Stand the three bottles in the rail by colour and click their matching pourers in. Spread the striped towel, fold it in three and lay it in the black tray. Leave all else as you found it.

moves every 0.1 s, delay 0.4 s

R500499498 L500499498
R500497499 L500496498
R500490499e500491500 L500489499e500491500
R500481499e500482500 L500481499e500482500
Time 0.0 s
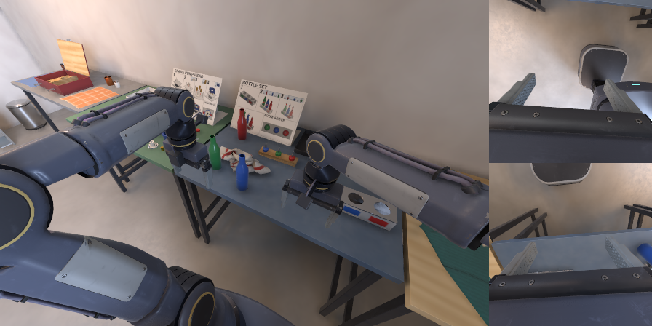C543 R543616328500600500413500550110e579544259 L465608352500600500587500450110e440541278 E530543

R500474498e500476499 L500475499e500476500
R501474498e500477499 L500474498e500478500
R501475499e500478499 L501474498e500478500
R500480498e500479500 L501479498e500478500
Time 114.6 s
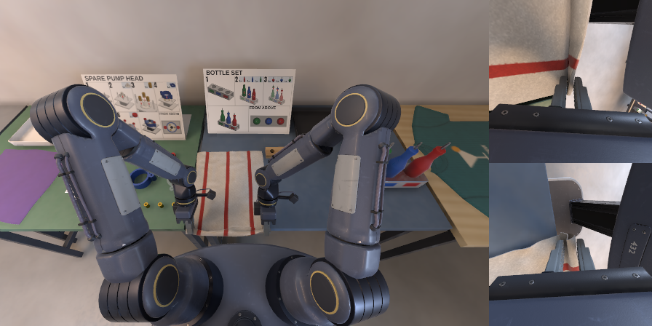C555 R522684303501586449501449414026e560566326 L454684304501586449500449414017e430561318 E500555

hold
hold
hold
hold
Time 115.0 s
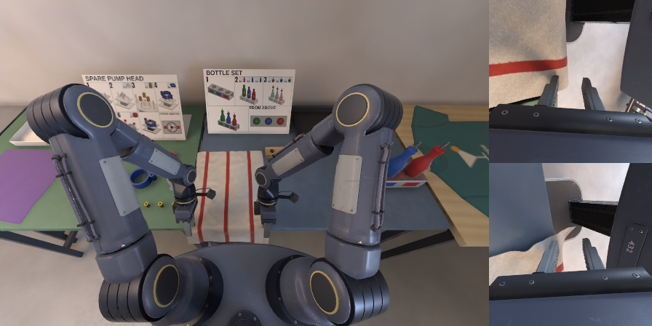C555 R522683304501586450501450414037e560565327 L454683304500586449501449414036e430560318 E500555

hold
hold
hold
hold
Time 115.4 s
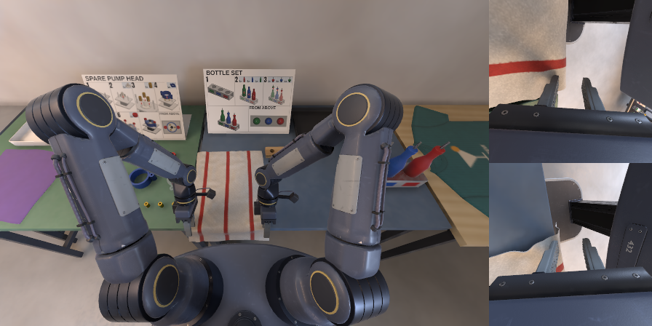C555 R522683304501586449501449414037e560565327 L454683304500586449501449414036e430560318 E500555

hold
hold
hold
hold
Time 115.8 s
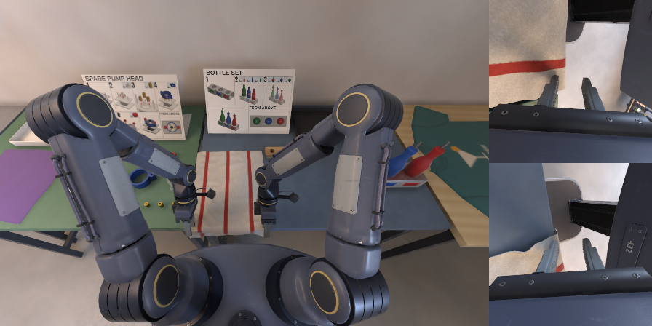C555 R522683304501586449501449414037e560565327 L454683304500586449501449414037e430560318 E500555

hold
hold
hold
hold
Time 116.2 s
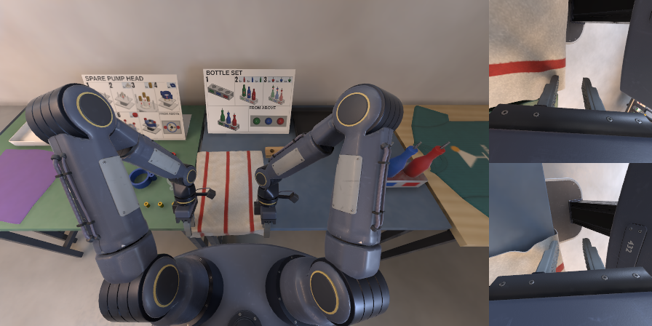C555 R522683304501586449501449414037e560565326 L454683304500586449501449414037e430560318 E500555

hold
hold
hold
hold
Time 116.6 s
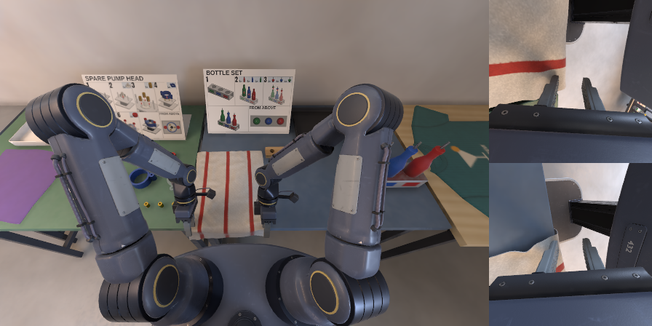C555 R522683304501586449501449414038e560565326 L454683304500586449501449414037e430560318 E500555

hold
hold
hold
hold
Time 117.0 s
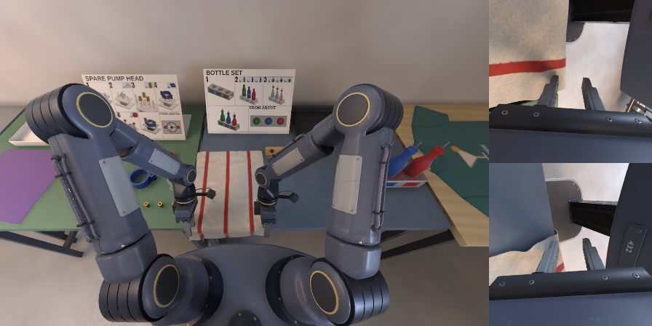C555 R522683304501586449501449414038e560565326 L454683304500586449501449414037e430560318 E500555

hold
hold
hold
hold
hold
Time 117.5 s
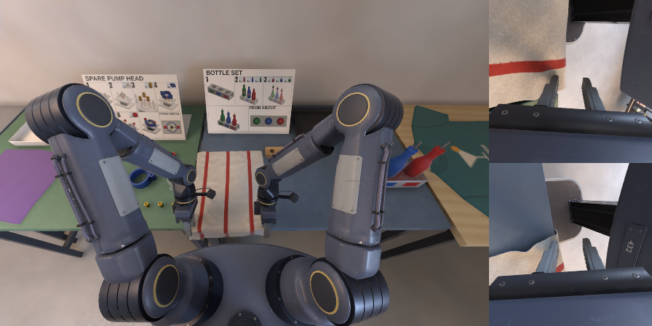C555 R522683304501586450501449414038e560565326 L454683304500586449501449414037e430560318 E500555

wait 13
R500503506503500500500 L501504506503500500500
R500492513510500500500 L501493513510500500500
R499481523518500500500 L499481522518500500500
R499473533527500500500 L497473531527501500500
R499476539531500500500 L495476537531500500500
R499486536527500500500 L494486535527500499500
R498495529520500500500 L495495528520500500500
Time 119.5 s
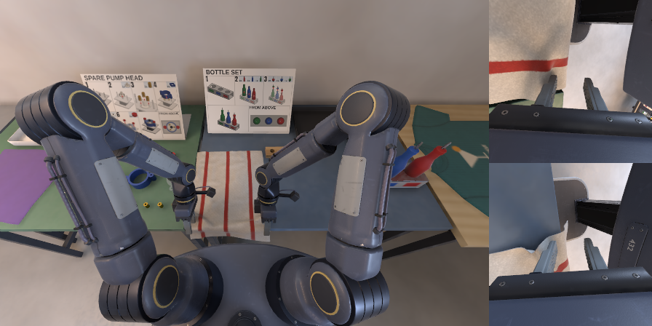C555 R522681306501590457501457410042e560562322 L454681307500590457501457410042e431557314 E500555

R499499516511500500500 L497499516511500500500
hold
hold
hold
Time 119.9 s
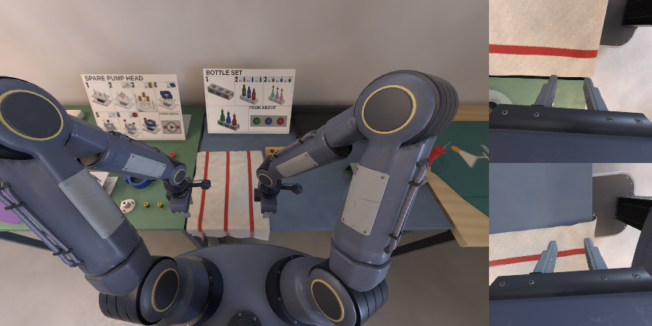C555 R522673322500600494501494400042e557547308 L451673322501600494500494400042e430545297 E500555

hold
hold
R500501499 L501501499
hold
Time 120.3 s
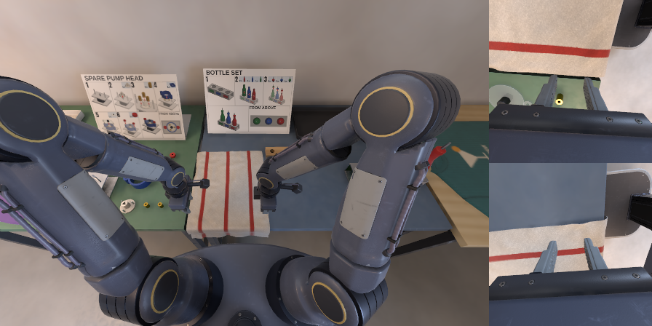C555 R522673324500600500501500400042e554546305 L451673324500600500500500400042e431544295 E500555

R500501499
hold
hold
hold
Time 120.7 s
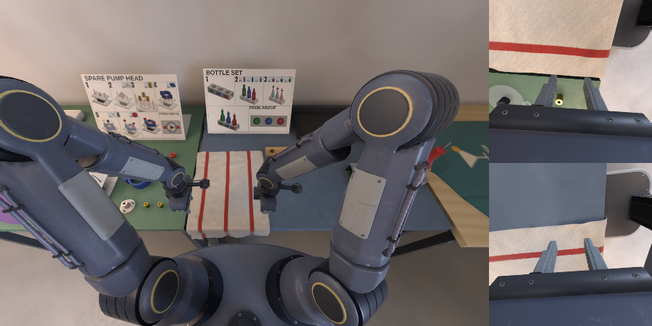C555 R521673324500600500501500400042e554546305 L451673324500600500500500400042e431544296 E500555

hold
hold
hold
hold
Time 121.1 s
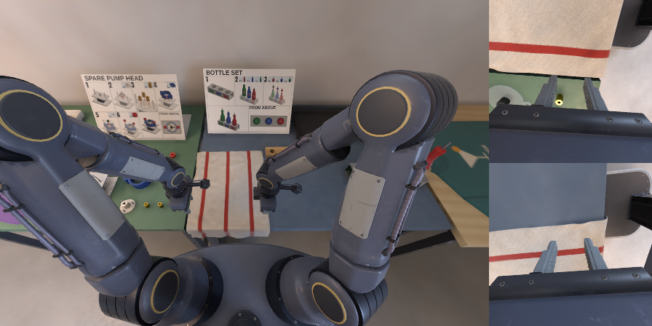C555 R521673324500600500501500400042e554546305 L451673324500600500500500400042e431544296 E500555

hold
hold
hold
hold
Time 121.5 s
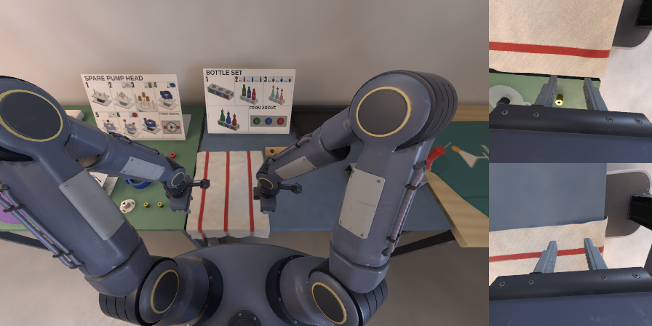C555 R521673324500600500501500400042e554546305 L451673324500600500500500400042e431544296 E500555

R501510493500499500500 L501510491500499500500
R500520488500498500500 L501520485
R500528489 L501528485500499500500
R500529493 L501529490500499500500
R501523496 L501523494
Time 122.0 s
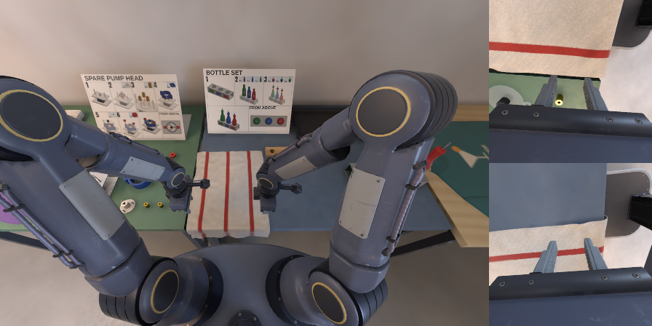C555 R521673324500600500501500400042e554546305 L451673324500600500500500400042e431544296 E500555

R501515498500499500460 L500515497500500500460
R500506499500500500460 L500506499501500500460
R500502499500500500490 L500502499500500500490
R500501499500500500490 L500502500500500500490
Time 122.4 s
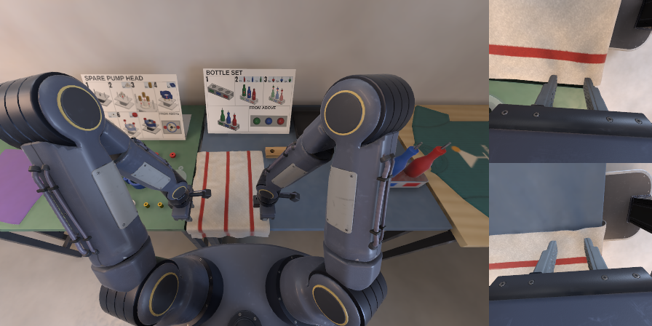C555 R521683321500600500502500400042e544550311 L452683319500600500502500400042e439548306 E500555

R500501499500500500490 L500502500500500500490
R500502499500500500490 L500502500500500500490
R500502500500500500490 L500502500500500500490
R500501500500500500490 L500502500500500500490
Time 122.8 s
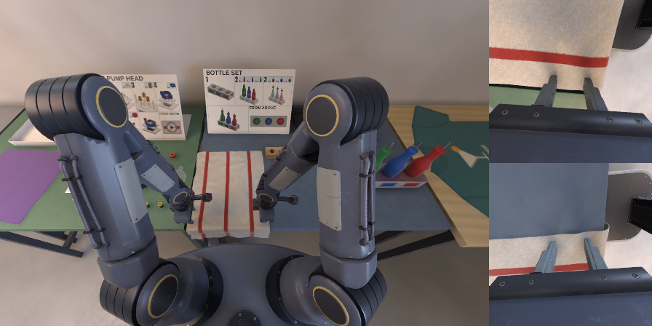C555 R521687321500600500503500400038e540553313 L452687318500600500502500400042e443551310 E500555

R500501500500500501490 L500502500500500500490
R500501499500500501490 L500501500
R501500499500500500493 L500501499500500500490
R501500499500500500494 L500501499500500500490
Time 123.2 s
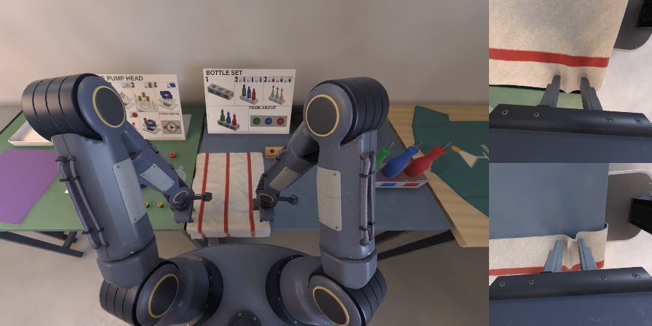C555 R521687321501600500503500400023e540553313 L452687319500600500502500400032e442551310 E500555

L500500499500500500490
L500500499500500500493
L500500498500500500494
L500500498500500500494
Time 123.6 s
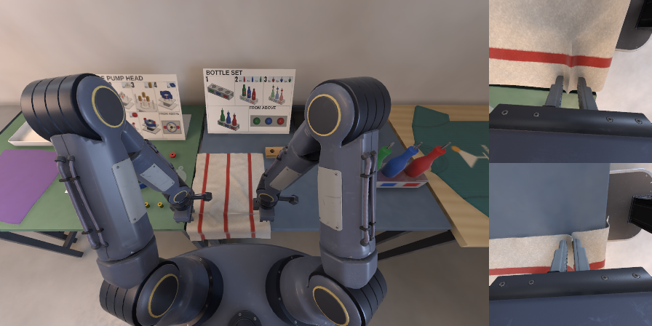C555 R521686321500600500503500400008e541552313 L452687319500600500502500400022e442551310 E500555

L500500499500500500494
hold
L500501499500500500495
hold
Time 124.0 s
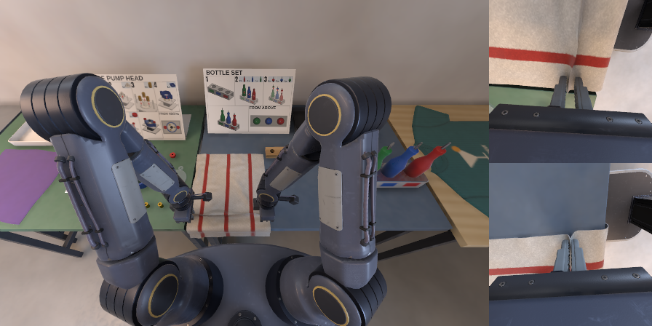C555 R521686321500600500503500400003e541552313 L452686319500600500503500400012e442550310 E500555

hold
R500500499
R500498501 L500499501
R500491510 L500491510
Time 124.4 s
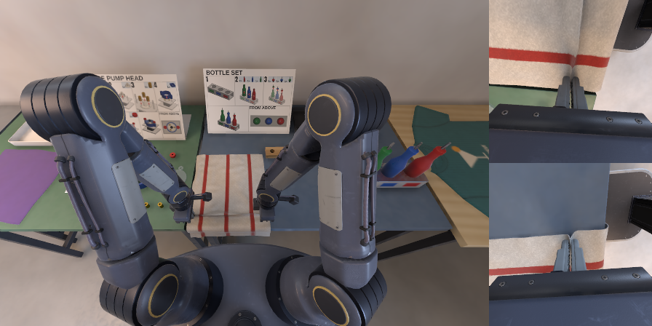C555 R521686320500600500503500400003e541552313 L452686319501600500503500400003e442551310 E500555

R500482522 L500482522
R499473533 L500473533
R499469538 L500469538
R499468541 L499467541
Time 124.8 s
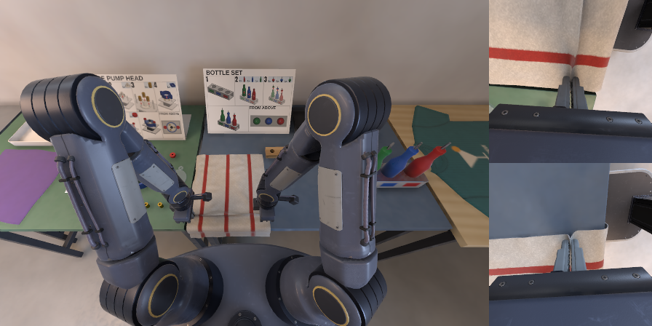C555 R521686321500600500503500400003e541552313 L451686319501600500503500400003e442551310 E500555

R500468541 L499468541
R500469543 L499468542
R499471544501500500500 L500471544501500500500
R499480547504500500500 L500480547504500500500
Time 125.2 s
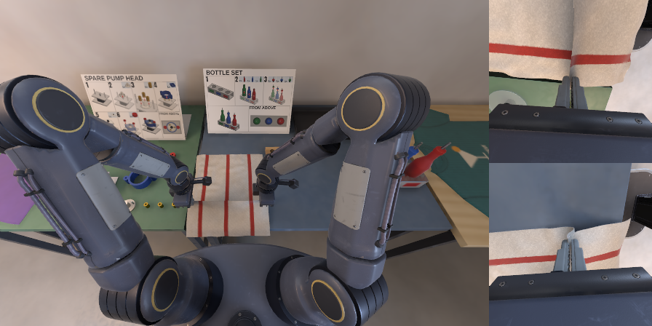C555 R521677333500600500503500400003e555550312 L451677331500600500503500400003e431548303 E500555

R499491550507500500500 L499491551507500500500
R500507551510500500500 L499506551510500500500
R499519550512500500500 L499519549512500501500
R499527545512500500500 L499527545513500501500
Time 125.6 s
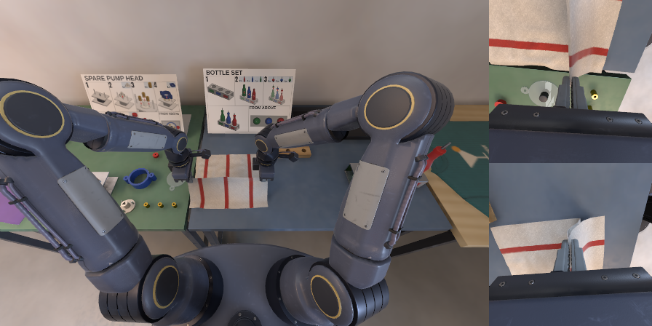C555 R521664350500600500503500400003e561551311 L451664349501600500503500400003e427548300 E500555

R499530541512500500500 L500530542512500500500
R500532537509500500500 L500532537509500500500
R499532532505500500500 L499532532505500500500
R500529526 L499528526503500500500
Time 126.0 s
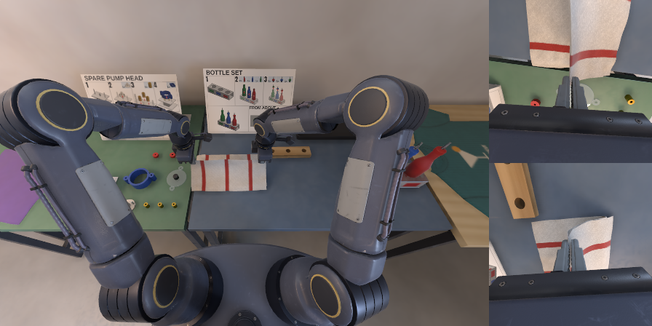C555 R520665371500599512503512401003e558556318 L450666369500599512503512401003e429553309 E500555

R500522519 L500522519
R500511509 L500511509
R500503502501500500500
L501501498
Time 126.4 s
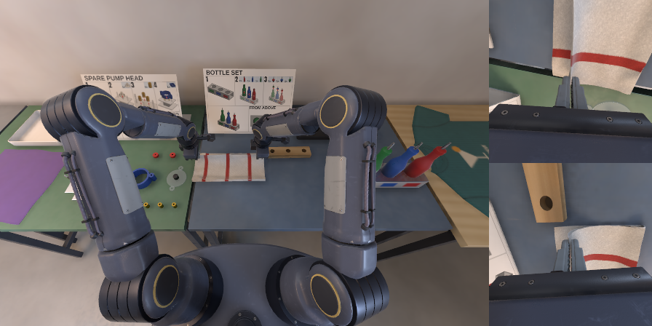C555 R520677386500597523503523403003e553567327 L450677384500597523503523403003e432564321 E500555

hold
hold
L500500499
hold
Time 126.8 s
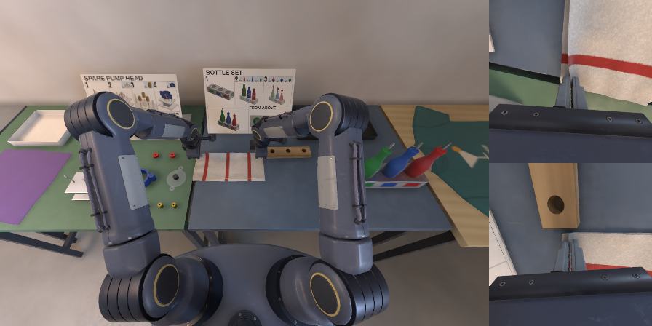C555 R520684392500597524503524403003e551573331 L449684391500597525503525403003e433570325 E500555

R500498500
hold
hold
hold
hold
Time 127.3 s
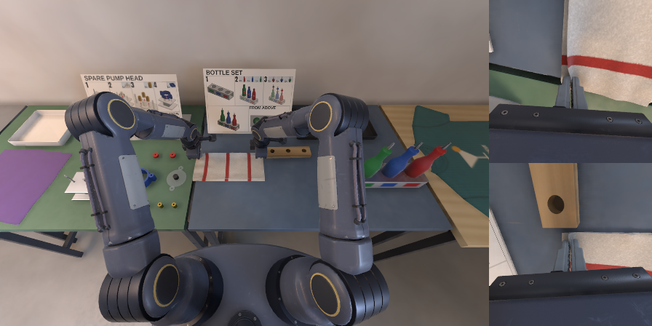C555 R519684392500597524503524403003e551573331 L450684391500597524503524403003e433570325 E500555

R500500499500500500539 L500500499500500500539
hold
hold
L501499499
R501499498
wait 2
